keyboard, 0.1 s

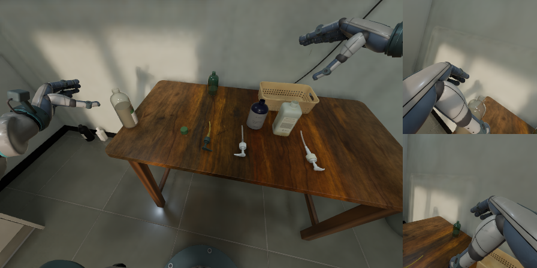R 286 154 420, -61 74 28, -17 -47 87, 93, tips 15 -10 122, 21 103 119, 4 105 123, -13 105 119, -28 102 98. L -357 257 409, 56 37 74, 72 22 -66, 93, tips 15 10 122, 21 -103 119, 4 -105 123, -13 -106 119, -28 -102 98. Camera 492, 0 73 68, 100 0 0

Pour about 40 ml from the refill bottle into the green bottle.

L> d1 f4 w7 i1 q3 l2
